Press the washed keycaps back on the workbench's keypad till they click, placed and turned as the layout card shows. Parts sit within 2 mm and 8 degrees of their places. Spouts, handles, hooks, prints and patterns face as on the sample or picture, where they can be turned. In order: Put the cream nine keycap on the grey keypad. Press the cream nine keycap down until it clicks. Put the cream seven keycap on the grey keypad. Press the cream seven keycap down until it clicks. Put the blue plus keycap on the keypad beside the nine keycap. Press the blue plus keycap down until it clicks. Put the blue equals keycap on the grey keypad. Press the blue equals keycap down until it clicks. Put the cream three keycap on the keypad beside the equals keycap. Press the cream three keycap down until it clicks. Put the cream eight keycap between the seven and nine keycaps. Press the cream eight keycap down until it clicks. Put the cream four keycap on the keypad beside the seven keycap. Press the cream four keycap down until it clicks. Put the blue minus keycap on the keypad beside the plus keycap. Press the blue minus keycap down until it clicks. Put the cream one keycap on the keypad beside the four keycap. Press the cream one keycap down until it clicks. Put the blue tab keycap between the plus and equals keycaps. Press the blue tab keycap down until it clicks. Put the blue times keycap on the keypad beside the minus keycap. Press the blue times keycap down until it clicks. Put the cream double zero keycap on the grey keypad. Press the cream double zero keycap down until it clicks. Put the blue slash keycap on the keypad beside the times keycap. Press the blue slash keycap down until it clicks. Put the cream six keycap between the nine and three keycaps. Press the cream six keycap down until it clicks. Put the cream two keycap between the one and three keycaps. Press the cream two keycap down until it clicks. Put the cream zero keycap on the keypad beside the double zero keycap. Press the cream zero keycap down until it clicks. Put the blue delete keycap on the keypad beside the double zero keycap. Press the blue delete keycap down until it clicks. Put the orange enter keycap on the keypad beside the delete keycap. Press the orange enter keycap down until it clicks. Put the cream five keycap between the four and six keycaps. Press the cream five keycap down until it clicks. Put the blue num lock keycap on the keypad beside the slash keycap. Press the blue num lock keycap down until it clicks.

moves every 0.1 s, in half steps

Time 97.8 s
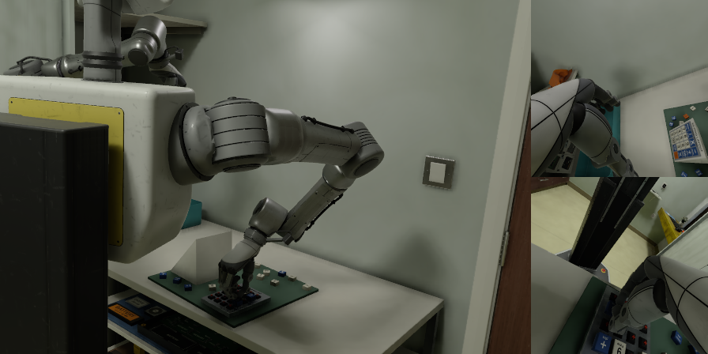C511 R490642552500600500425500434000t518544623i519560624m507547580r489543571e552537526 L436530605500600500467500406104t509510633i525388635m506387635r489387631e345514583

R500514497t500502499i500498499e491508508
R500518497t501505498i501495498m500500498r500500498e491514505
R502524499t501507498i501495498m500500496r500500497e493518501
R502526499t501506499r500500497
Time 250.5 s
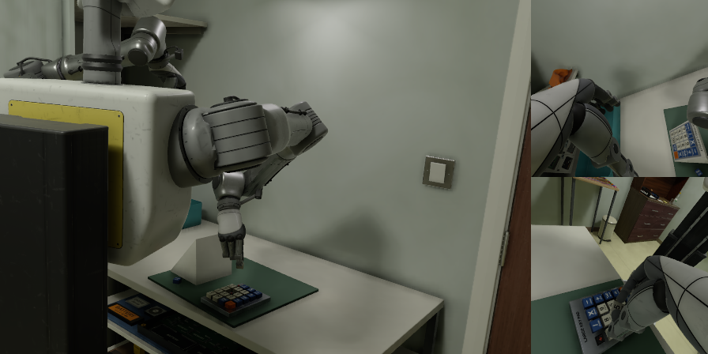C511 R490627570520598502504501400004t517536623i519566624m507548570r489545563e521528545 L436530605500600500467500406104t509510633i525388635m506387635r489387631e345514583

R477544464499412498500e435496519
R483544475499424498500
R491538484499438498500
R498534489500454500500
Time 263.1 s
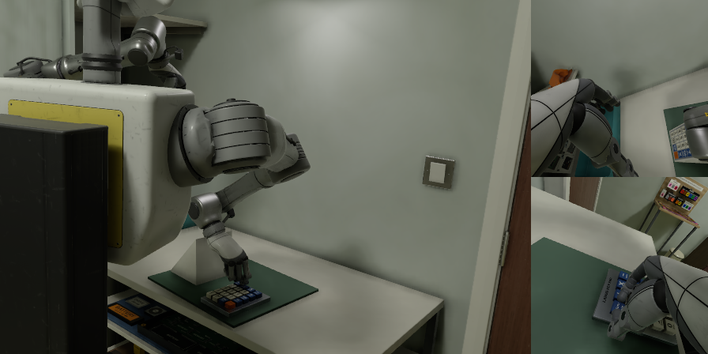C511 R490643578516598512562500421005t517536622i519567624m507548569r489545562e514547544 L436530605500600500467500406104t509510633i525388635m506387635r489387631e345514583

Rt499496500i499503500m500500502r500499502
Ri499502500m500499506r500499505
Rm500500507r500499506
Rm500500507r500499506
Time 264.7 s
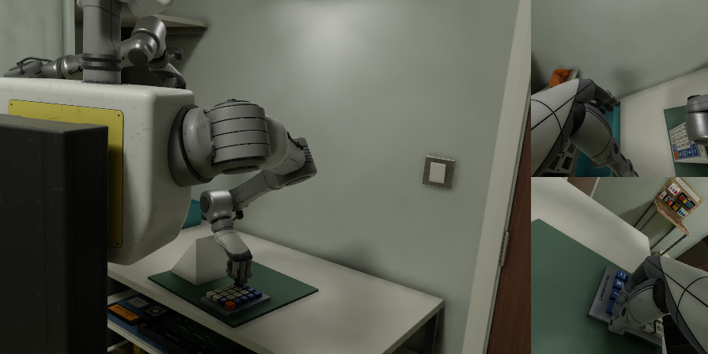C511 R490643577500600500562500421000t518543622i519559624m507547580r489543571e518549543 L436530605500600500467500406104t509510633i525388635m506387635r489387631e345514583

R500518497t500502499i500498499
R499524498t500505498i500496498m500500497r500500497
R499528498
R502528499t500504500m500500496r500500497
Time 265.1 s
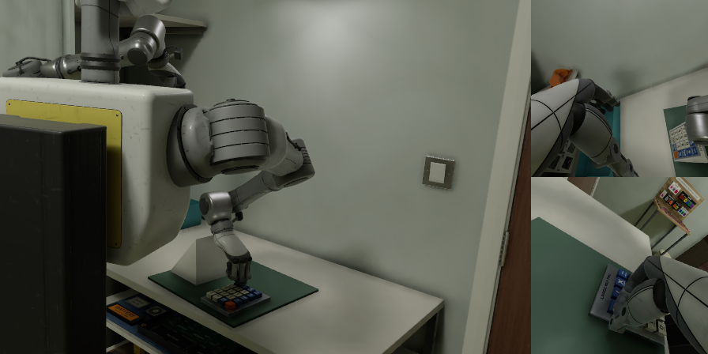C511 R489644577501600500561500421000t519545620i520557620m507547577r489543569e517550543 L436530604500600500467500406104t509510633i525388635m506387635r489387631e345514583

R502528496m500500497r500500497
R502526496m500500497r500500497
Rm500500497r500500497
Rm500500497r500501497
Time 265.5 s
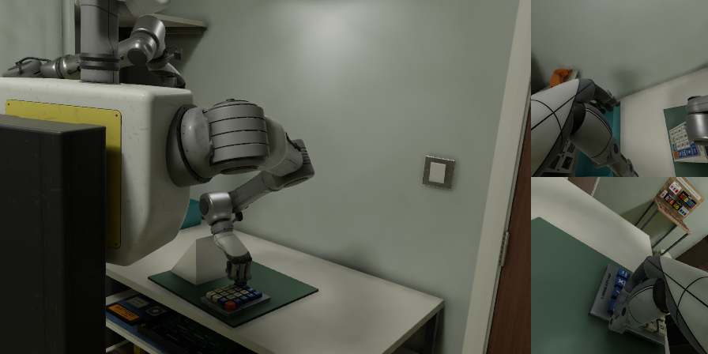C511 R489644577501600501562500421000t519545620i520557620m507547574r489543565e517550543 L436530604500600500467500406104t509510633i525388635m506387635r489387631e345515583

R502522496t500503500
R502502496t499499501i499501502m500500501r500500501
R502482496t499496502i499504503m500500505r500499505
R499470493t498490502i498510503r500499506
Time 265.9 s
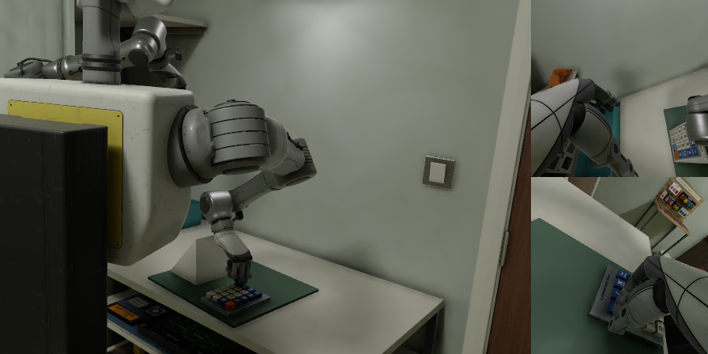C511 R490643577500600500562500421000t518542621i519559623m507547575r489543567e518549543 L436531605500600500467500406104t509510633i525388635m506387635r489387631e345515583

R495462488t498488501i498512501m499501504r500500506
R490454477t498487501i499513501m499500502
R486444465t498488500i499512500m500500502
R479436452t499490500i499509500m500500502
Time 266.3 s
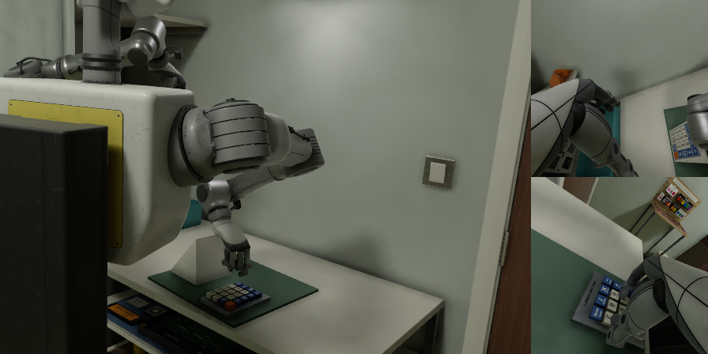C511 R487633572500600501562500421018t516527622i518575624m507547579r489544571e522543543 L436530605500600500467500406104t509510633i525388635m506387635r489387631e345514583

R472430437m500500502
R466434427
R465444419
R466462424
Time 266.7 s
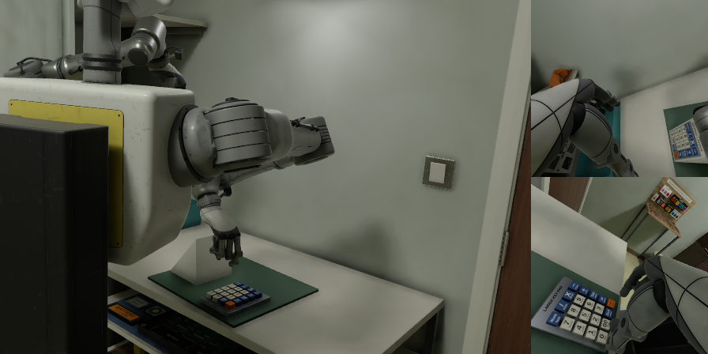C511 R480620558500600501562501421024t515523622i517579624m506547580r489544572e527535542 L436530605500600500467500406104t509510633i525388635m506387635r489387631e345514583

R469482434
R478502453
R488514471
R495512485
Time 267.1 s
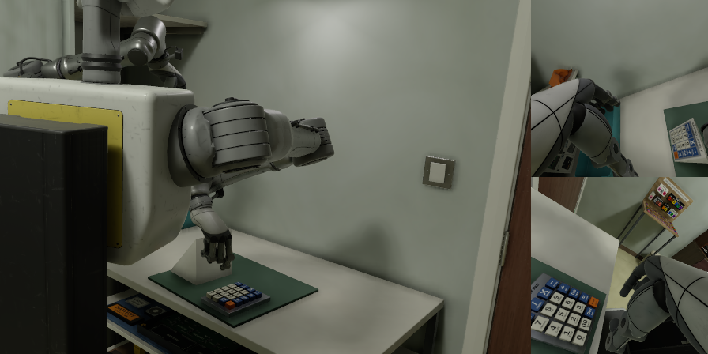C511 R476621550500600500562500421024t515523622i517579624m506547580r489544572e527536542 L436530605500600500467500406104t509510633i525388635m506387635r489387631e345514583

hold
hold
hold
hold
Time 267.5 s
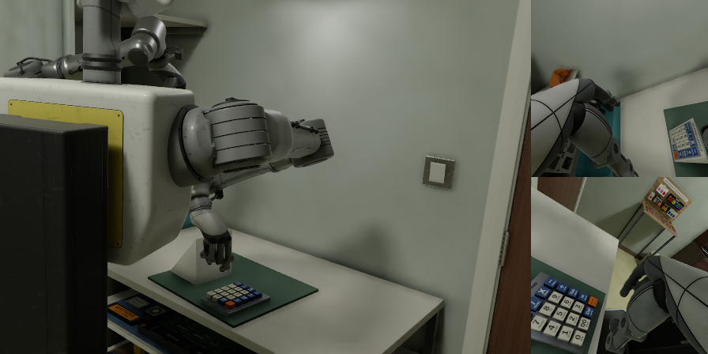C511 R476621550500600500562500421024t515523622i517579624m506547580r489544572e527537542 L436530605500600500467500406104t509510633i525388635m506387635r489387631e345514583

hold
hold
hold
hold
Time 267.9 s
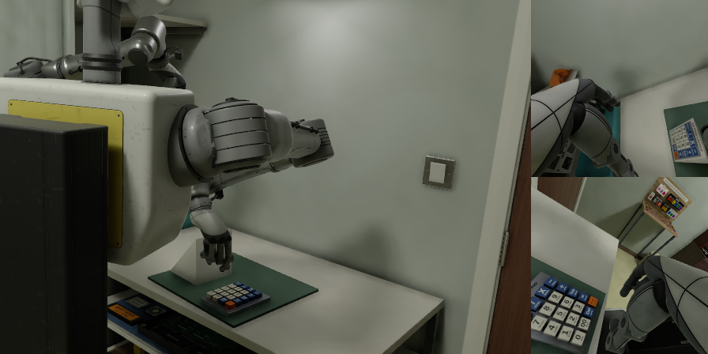C511 R476621550500600500562500421024t515523622i517579624m506547580r489544572e527537542 L436530605500600500467500406104t509510633i525388635m506387635r489387631e345514583

done
